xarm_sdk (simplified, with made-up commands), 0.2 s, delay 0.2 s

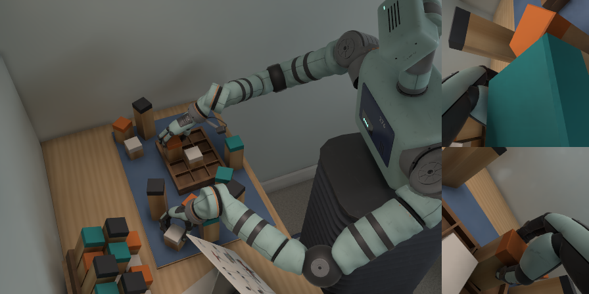R 611 -223 110, 30 -14 -94, 92 29 25, 40, tips 11 12 104, 17 65 105, 4 65 105. L 638 61 58, 23 25 -94, -74 68 0, 39, tips 13 -15 104, 17 -66 105, 3 -66 105. Base. Camera 641 716 1144, -12 -65 -75, -98 18 1
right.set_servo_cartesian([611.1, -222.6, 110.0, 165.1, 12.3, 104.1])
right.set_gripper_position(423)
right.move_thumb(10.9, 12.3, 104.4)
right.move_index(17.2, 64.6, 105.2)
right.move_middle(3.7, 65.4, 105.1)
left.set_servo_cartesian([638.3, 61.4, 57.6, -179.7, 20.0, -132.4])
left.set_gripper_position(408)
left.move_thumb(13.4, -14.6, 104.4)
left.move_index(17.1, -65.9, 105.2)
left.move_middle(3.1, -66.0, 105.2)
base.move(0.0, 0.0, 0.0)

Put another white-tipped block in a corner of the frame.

right.set_servo_cartesian([612.4, -225.3, 111.1, 165.2, 12.2, 104.1])
right.set_gripper_position(267)
right.move_thumb(14.8, 42.2, 96.4)
right.move_index(16.8, 45.3, 100.6)
right.move_middle(3.3, 54.2, 102.5)
left.set_servo_cartesian([639.8, 60.4, 57.0, -179.9, 20.0, -132.4])
left.set_gripper_position(250)
left.move_thumb(14.9, -42.2, 96.5)
left.move_index(16.8, -46.0, 101.2)
left.move_middle(3.4, -54.4, 102.9)
base.move(0.0, -0.1, 0.0)
